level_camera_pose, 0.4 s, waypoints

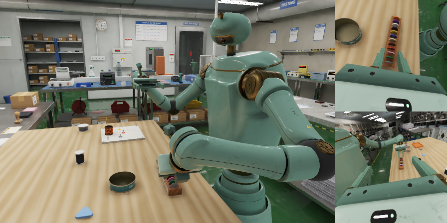R -80 145 1023, 37 7 -93, -93 -1 -37, 110. L 16 341 585, -16 70 69, 97 -1 23, 34. Camera 396, 0 25 97, 100 0 0
R480536506537507407407499463110 L504585396484570569597499523034

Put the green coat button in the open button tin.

L504590396484570569597499523034
